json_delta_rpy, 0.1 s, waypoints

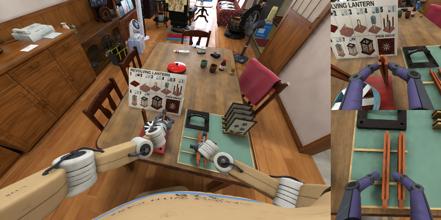R 350 -259 776, 39 -16 -91, -38 -93 0, 30, tips 0 -23 146, 0 23 147. L 509 -85 910, 78 -31 -55, -38 -92 -2, 11, tips 0 10 144, 0 -18 145. Base. Head -9 51. Camera 89 -14 1506, 62 -10 -78, -16 -99 0

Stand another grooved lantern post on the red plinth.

{"right": {"position": {"x": 3.3, "y": -0.6, "z": -10.3}, "grip": 0.17, "thumb": {"thumb_x": 0.0, "thumb_y": 3.8, "thumb_z": 0.0}, "index": {"index_x": 0.0, "index_y": -4.8, "index_z": -0.1}}, "left": {"position": {"x": 0.2, "y": 0.4, "z": -1.2}, "rotation": {"roll": 0.0, "pitch": 0.1, "yaw": 0.0}, "grip": 0.00, "thumb": {"thumb_x": 0.0, "thumb_y": -25.7, "thumb_z": -16.0}, "index": {"index_x": 0.0, "index_y": 40.9, "index_z": -25.0}}, "base": {"forward": 0.0, "left": -0.1, "turn_left": 0.0}, "head": {"pan": -0.8, "tilt": 0.6}}
